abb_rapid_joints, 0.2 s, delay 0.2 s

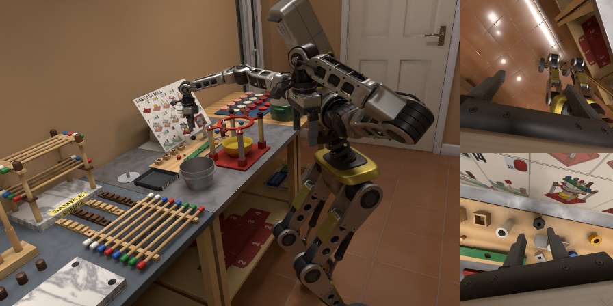R joints 105 67 -120 55 -76 81 6, 453 -577 79, 0 1 -100, -35 -94 0, 39. L joints 164 74 -117 125 134 -115 52, 240 299 326, 0 0 -100, -8 -100 0, 110. Torso joints 351. Base. Camera 630 1125 709, -19 -89 -43, -96 25 -10
T_ROB_R: MoveAbsJ [105.1,66.6,-119.9,55.0,-75.5,80.7,6.3], vmax, fine, tool0;
T_ROB_R: g_MoveTo 39.2;
T_ROB_L: MoveAbsJ [164.3,73.7,-116.7,124.6,133.5,-115.2,51.8], vmax, fine, tool0;
T_ROB_L: g_MoveTo 110.0;
Set_torso [351.2];
Set_base [0.0,0.0,0.0];

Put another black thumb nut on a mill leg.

T_ROB_R: MoveAbsJ [100.3,65.1,-119.5,51.4,-73.9,77.4,-1.1], vmax, fine, tool0;
